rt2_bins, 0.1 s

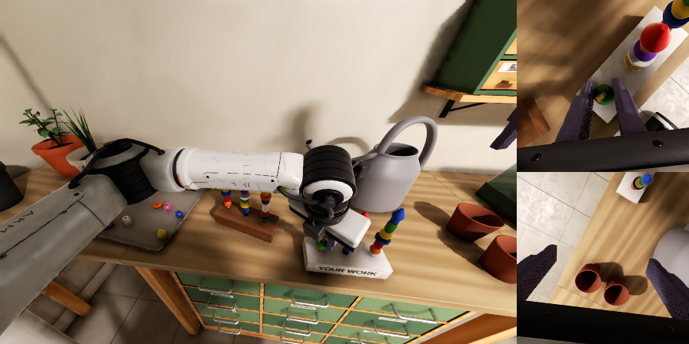R 392 -387 327, 0 0 -100, 94 34 0, 128. L 419 -121 78, 29 -24 -93, -65 -76 0, 27. Base. Head 6 35. Camera 158 9 448, 81 9 -57, 10 -99 0

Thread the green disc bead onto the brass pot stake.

0 128 128 128 128 128 128 0 128 128 126 128 128 127 172 128 128 128 128 128
